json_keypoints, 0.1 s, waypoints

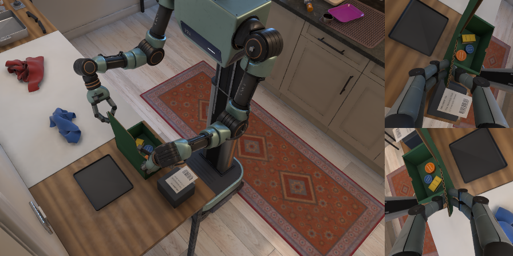R 511 -134 183, 0 51 -86, 93 -33 -19, 0, tips 0 -8 145, 12 6 146, -12 9 147. L 506 147 183, 1 -51 -86, -92 -35 19, 0, tips 0 8 145, 12 -7 146, -12 -10 147. Base. Camera 844 720 1281, -42 -43 -80, -77 64 5
{"right": {"points": [510.6, -194.4, 286.0, 501.6, -130.3, 184.5, 520.2, -136.8, 180.7], "thumb": [0.0, -8.3, 145.4], "index": [11.5, 6.5, 145.7], "middle": [-11.5, 8.6, 147.3]}, "left": {"points": [504.5, 208.0, 286.7, 496.7, 143.6, 185.2, 515.1, 150.5, 181.4], "thumb": [0.0, 7.7, 144.8], "index": [11.5, -6.9, 145.8], "middle": [-11.5, -9.8, 146.6]}, "base": [0.0, 0.0, 0.000]}

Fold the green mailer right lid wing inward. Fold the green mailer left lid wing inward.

{"right": {"points": [503.8, -188.4, 285.6, 495.5, -123.2, 184.7, 512.6, -132.2, 179.5], "thumb": [0.0, -0.1, 141.7], "index": [11.5, 3.6, 144.8], "middle": [-11.5, -1.1, 143.6]}, "left": {"points": [498.0, 201.9, 286.5, 491.3, 135.9, 185.9, 508.5, 145.5, 180.5], "thumb": [0.0, 0.1, 141.4], "index": [11.5, -3.0, 144.8], "middle": [-11.5, -0.4, 143.6]}, "base": [0.2, -0.1, 0.000]}
